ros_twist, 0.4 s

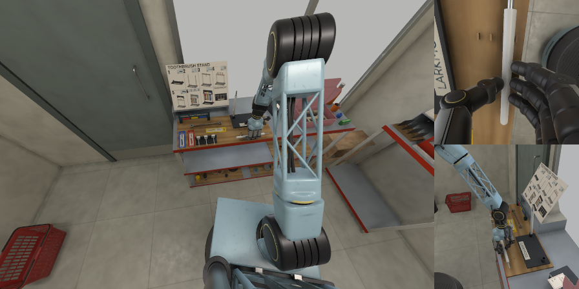R 683 68 47, 1 1 -100, -95 -30 -1, 7, tips 0 -16 175, 30 15 177, 0 15 178, -30 14 177. Base. Camera 13 214 843, 57 8 -82, 14 -99 0

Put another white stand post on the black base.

twist: {linear: {x: 0.073, y: -0.035, z: 0.109}, angular: {x: -0.04, y: -0.66, z: 0.58}}
gripper: {position: 0.000}
thumb: {thumb_x: 0.000, thumb_y: 0.000, thumb_z: 0.000}
index: {index_x: 0.000, index_y: 0.000, index_z: 0.000}
middle: {middle_x: 0.000, middle_y: 0.000, middle_z: 0.000}
ring: {ring_x: 0.000, ring_y: 0.000, ring_z: 0.000}
cmd_vel: {linear: {x: 0.000, y: 0.000}, angular: {z: 0.000}}
